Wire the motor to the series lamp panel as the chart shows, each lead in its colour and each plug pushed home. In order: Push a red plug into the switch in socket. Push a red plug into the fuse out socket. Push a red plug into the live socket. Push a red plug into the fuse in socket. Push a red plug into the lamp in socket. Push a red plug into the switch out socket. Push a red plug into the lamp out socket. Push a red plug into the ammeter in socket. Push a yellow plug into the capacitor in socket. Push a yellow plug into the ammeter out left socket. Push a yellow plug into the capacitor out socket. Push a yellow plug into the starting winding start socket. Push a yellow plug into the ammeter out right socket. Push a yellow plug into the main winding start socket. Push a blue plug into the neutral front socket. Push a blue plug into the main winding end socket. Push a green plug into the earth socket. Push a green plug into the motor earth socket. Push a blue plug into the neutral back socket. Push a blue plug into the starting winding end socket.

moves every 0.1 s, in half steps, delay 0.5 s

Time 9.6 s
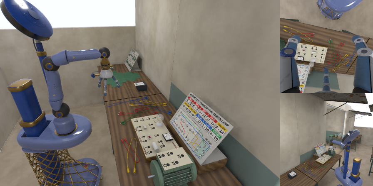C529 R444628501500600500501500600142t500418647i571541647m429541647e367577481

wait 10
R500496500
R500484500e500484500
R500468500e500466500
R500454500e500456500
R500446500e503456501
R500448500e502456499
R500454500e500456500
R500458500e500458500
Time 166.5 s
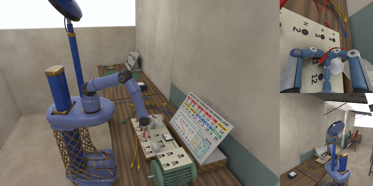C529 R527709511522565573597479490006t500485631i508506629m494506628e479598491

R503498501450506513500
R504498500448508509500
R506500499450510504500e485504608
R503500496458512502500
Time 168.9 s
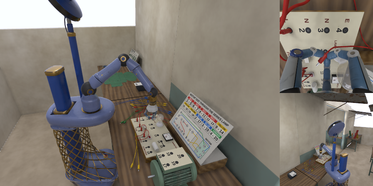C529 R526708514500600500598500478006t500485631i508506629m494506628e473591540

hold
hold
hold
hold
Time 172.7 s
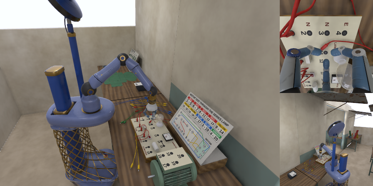C529 R526703515501600500598499478028t500478633i518511632m481511633e469588541

R500524500500502500500
R500516500
hold
Ri501501501
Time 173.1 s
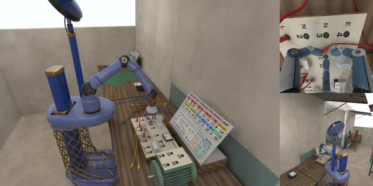C529 R526709515499600500596501472028t500478633i518511632m481511633e472592541

hold
Rm500501501
Rt500503501i499499501m502500501
Rt500508501i494496501m507497501
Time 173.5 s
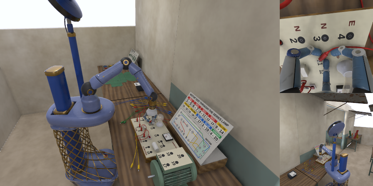C529 R526715515499600500595501469027t500478632i518511632m481511632e474595541

R500504500t500504500i497498500m503499500
Rt500506496i491495494m509495494
Rt500513491i482490486m517490486
Rt500517488i478488481m521487481
Rt500515490i484489486m517488485
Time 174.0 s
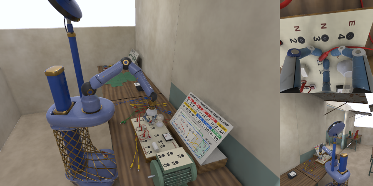C529 R526715515500600500595501469023t500481632i517510632m483510632e474595541

Rt500515491i485489487m515488486
Rt500512494i489491491m512490490
R500496500t500511495i490491493m510490492
R500494500i490491492m510490491
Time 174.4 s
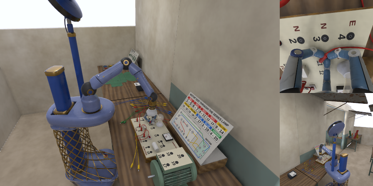C529 R526715515499600500595501470007t500486629i507507627m492508628e475596541

R500488500t500512494
R500478500i490491492m510490491
R500458500t500511494i491492493m509491492
R500440500m508491492
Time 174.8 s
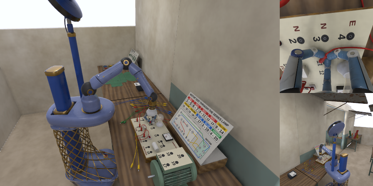C529 R526715515499600500595501470006t500487630i507507628m494508629e475596541

R500440500t500510495i492493494m507492493
R500454500i492492493m508491492e481478510
R500476500t500511494i491492492e490490510
R500492500t500510494i492492493
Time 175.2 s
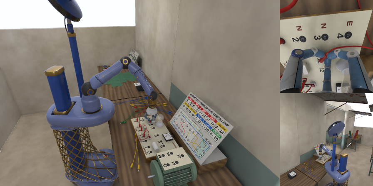C529 R526711515499600500595501470006t500487631i507507630m494508630e473594541

Ri493493493m507492493
Rt500509495i494493494
Rm506492494
R500500500507496496500i494493495
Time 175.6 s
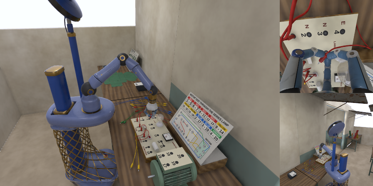C529 R526700515500600500595501470006t500487632i506507630m494508631e468587542

R500500500516492492500t500508495m505493494
R499502498531486486500i495494495
R497506499543478479500
R497508499554474469500t500509495i494493494m506492494
R497508499561472461500e515500358
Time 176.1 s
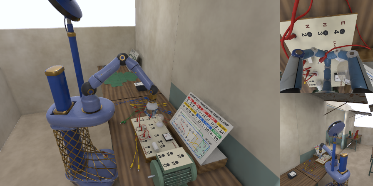C529 R526700516500600501595501470006t500487632i506507630m494508631e469586541

R499506498561472456500
R502510499558474456500
R503510501549482460500
R502514499537488467500
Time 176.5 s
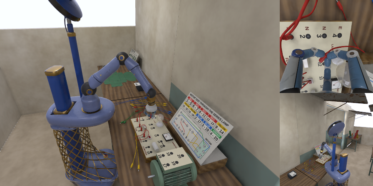C529 R526701516510596525598495482006t500486632i507507630m493508631e470581521

R500512500523492479500
R498510501513496491500
R498506501
R500504500502500499500
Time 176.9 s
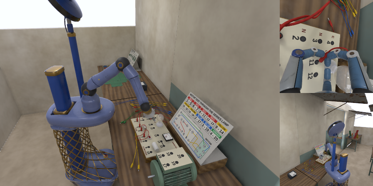C529 R526703518527572564595470494006t500486632i506507630m493508631e475589496

hold
hold
hold
R497504495
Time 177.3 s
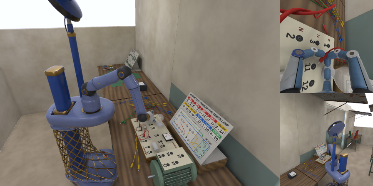C529 R527705518531558575591459493006t500486632i506507630m493508631e477595489

R496510488
R497514486
R500514487i495494495m506493494
R502512492
R506510499
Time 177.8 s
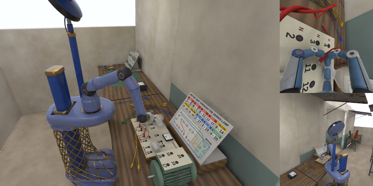C529 R527705518532558575591459493006t500486632i506507630m493508631e477596488

R506508503
R506508503
R505508502
R504506498
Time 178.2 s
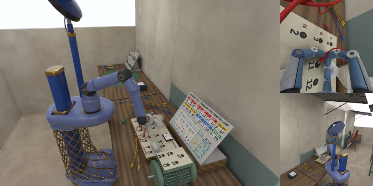C529 R526708515532558575591459493006t500486632i507507630m493508631e478599486

hold
Ri494493494
hold
hold
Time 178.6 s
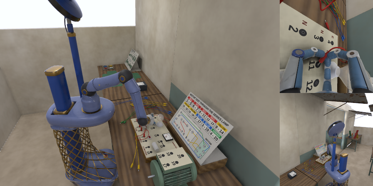C529 R528710516532558575591459493006t500487632i507507631m493508631e479600487

R499502494502502499500
R495500491502504499500
R492498486502506504500
R492496481500508509500
R495496478499506519500
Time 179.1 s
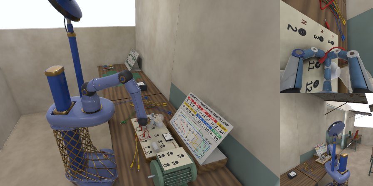C529 R528710516532558575591459493007t500487632i507507631m494508631e479600487

R497498477496500527500
R499500480486498533500
R501500486473500535500
R504500491464502535500
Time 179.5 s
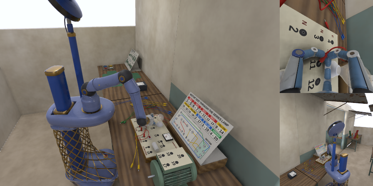C529 R527709515533557575591461490007t500487632i507508631m494509631e478599486

R505502493461502532500
R504502495456504528500e502484592
R505502497454506524500
R504502500451508519500
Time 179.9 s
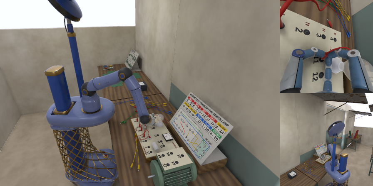C529 R526708511520570568598481491007t500487632i509506630m496510630e478595493

R504502498450508513500
R503500496451510510500
R503500496454512507500
R502502495462512502500
